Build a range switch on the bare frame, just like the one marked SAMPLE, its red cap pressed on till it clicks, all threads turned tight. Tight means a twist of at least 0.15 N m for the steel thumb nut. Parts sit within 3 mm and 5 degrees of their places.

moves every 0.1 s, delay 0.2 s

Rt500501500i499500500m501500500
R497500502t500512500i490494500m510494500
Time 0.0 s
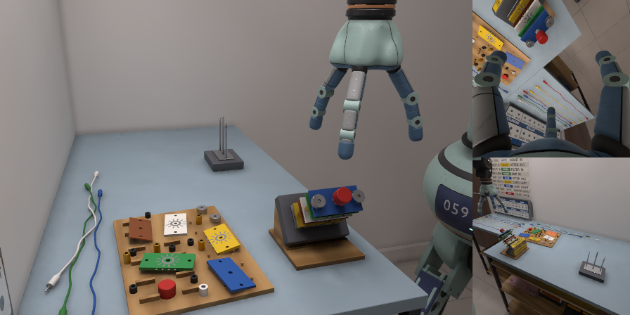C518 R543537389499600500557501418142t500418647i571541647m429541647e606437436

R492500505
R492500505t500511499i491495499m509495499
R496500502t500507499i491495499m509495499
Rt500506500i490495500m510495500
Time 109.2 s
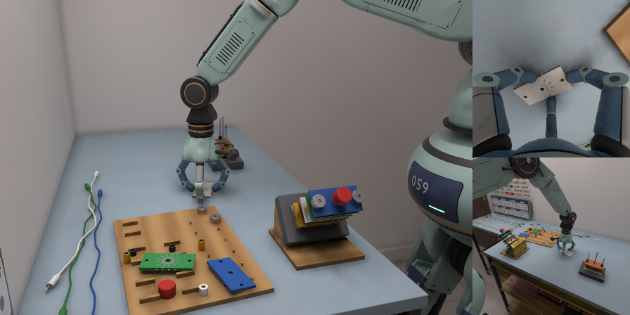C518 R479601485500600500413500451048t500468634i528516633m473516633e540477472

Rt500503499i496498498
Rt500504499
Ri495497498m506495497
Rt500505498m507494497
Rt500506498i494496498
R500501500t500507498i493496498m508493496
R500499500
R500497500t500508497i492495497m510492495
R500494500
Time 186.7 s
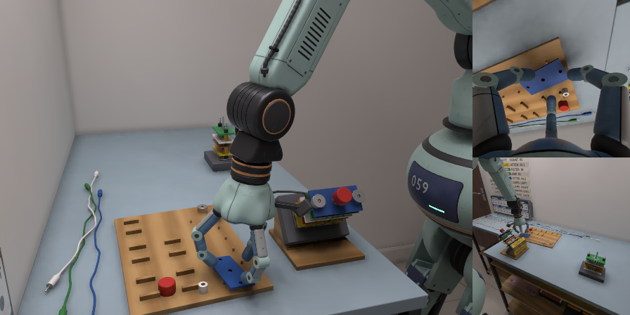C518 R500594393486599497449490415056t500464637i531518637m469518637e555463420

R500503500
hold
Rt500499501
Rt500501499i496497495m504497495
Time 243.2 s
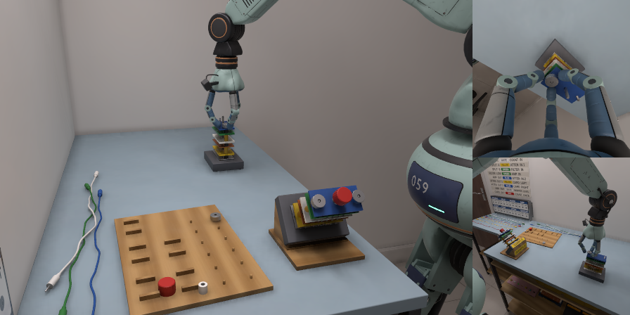C518 R493568531499600501449499586027t500478646i519511647m481511646e557458493

R500500500500490500500
R500500500
hold
hold
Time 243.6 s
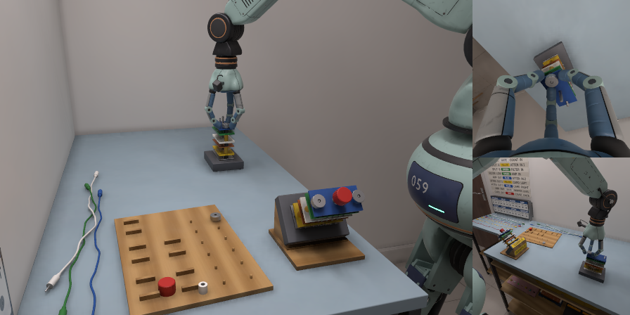C518 R493568531500600501426499567027t500478646i519511647m481511646e556459493

Rt500504500i496497500m504497500
hold
Rt500504500i495497500
Rt500504500i495497500m504498500
Rt500504500i499500500m505498500
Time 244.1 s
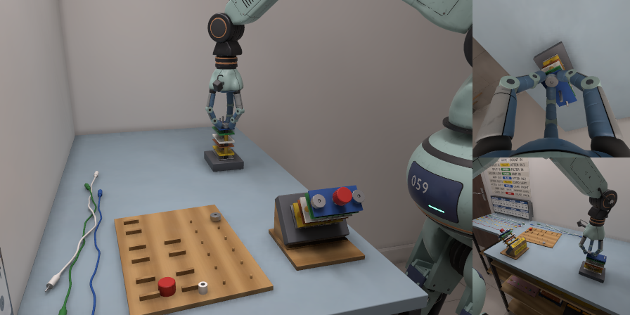C518 R493568531500600501426499567021t500482646i516509647m484509647e556459493

Rt500501500i497499499m502499499
Rt500508496i488493493m511494494
Rt500515492i478487486m520488487
Rt500514492i479488487m519489488
hold
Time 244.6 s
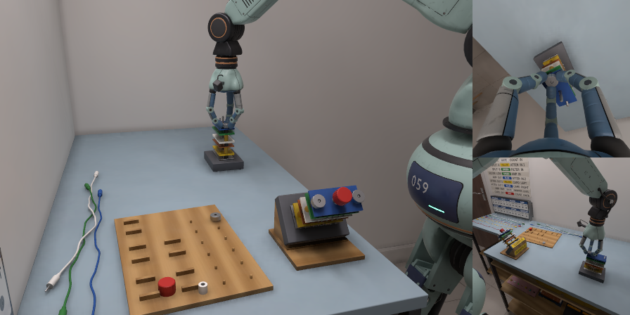C518 R493568531500600501426499567015t500485646i514507646m486508646e556459493

Rt500513493i481490488
hold
R500499500500506500500
R500499500500516500500
R500499500500522500500
R500499500500525500500i479492488m518488488
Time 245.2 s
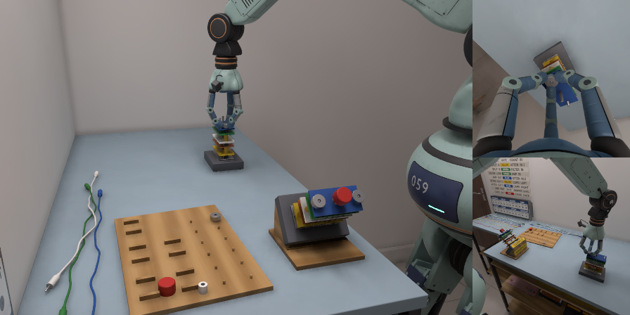C518 R493568531500600501434499575015t500485646i514506646m487508646e556459493

R500499500500519500500
R500499500500509500500t500514492i476494487m517485487
Rt500516491i473494485m519483485
Rt500518490i471493483m521481483
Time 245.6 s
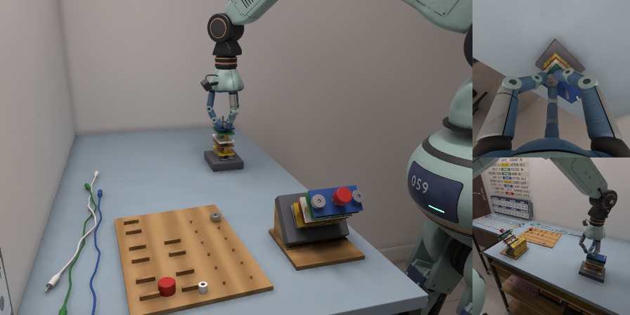C518 R493568531500600501456499590015t500485645i515504646m488510646e556459493

Ri471492482m522481482
Ri471493482
hold
hold
R501498500i470494482m522480482
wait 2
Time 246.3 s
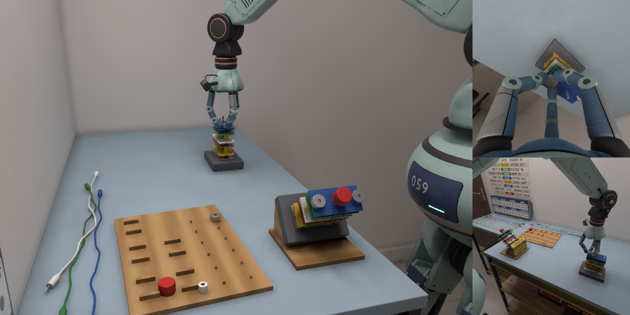C518 R493568531500600501456499590014t500485645i515504646m488509646e556459493

R501498500500510500500i470495482m521480482
R501498500500518500500
R501498500500513500500
hold
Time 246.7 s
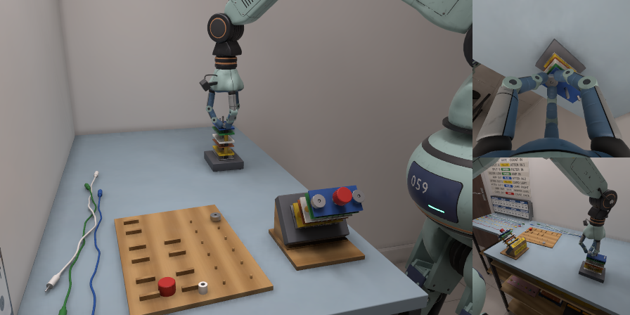C518 R493568531500600501461499592014t500485645i514505646m487509646e556459493

Ri469495482m522479482
hold
R501498500500501500500
R501498500500506500500
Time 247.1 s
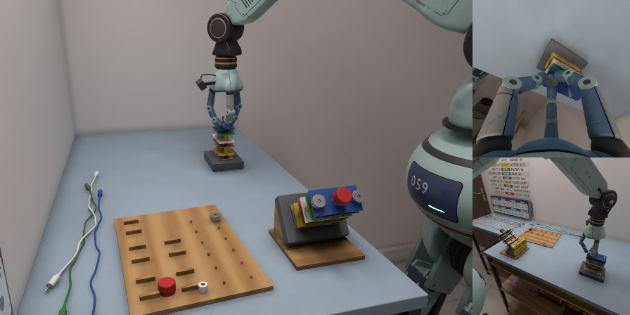C518 R493568531500600501471499596014t500485645i514506646m487508646e556459493

R501499500500511500500
R502499500500508500500
Ri470495482
hold
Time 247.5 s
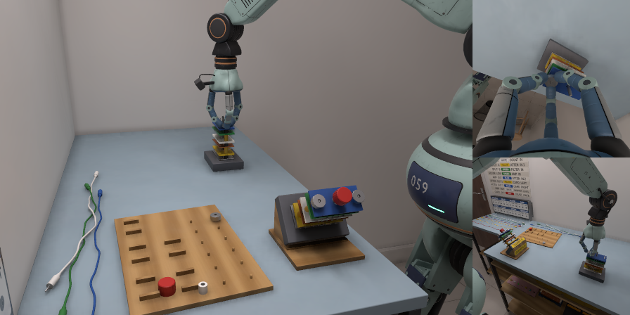C518 R493568531500600501479499598014t500485645i513507646m486508646e556459493

hold
R501498500500506500500
R501498500500510500500
R502499500500508500500
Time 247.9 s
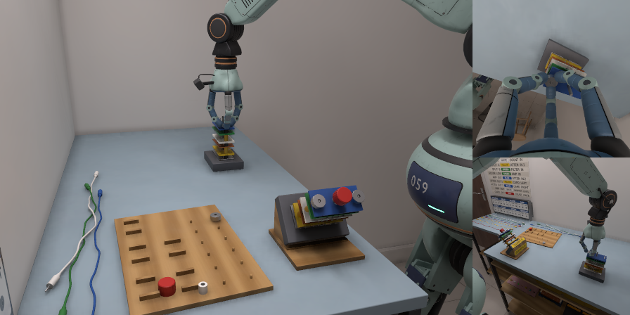C518 R493568531500600501482499598014t500485645i513507646m486508646e556459493

hold
hold
R502498500500507500500
R502498500500512500500
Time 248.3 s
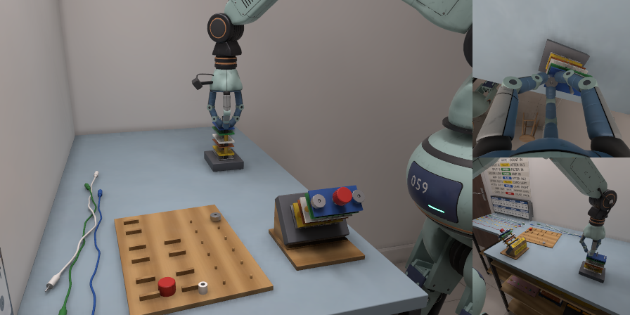C518 R493568531499600501491499600014t500485645i513507646m486507646e556459493

R502499500500510500500
hold
hold
R502498500499507500500
